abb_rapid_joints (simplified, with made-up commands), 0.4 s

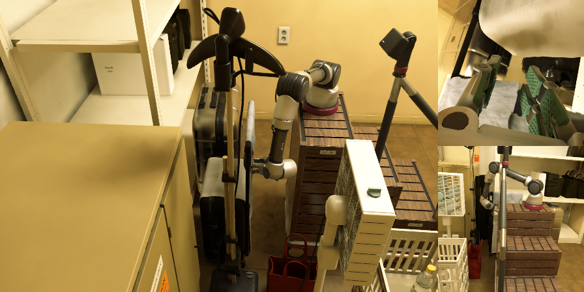R joints -64 67 98 118 -66 -16, 591 213 688, 59 -63 -50, 72 69 -1, 39. Camera 553 1667 1955, 11 -78 -62, -99 -11 -4
MoveAbsJ [-63.7,66.6,98.4,117.5,-65.9,-16.2], v10, fine, tool0;
g_MoveTo 39.3;

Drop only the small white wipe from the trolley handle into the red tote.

g_MoveTo 1.3;
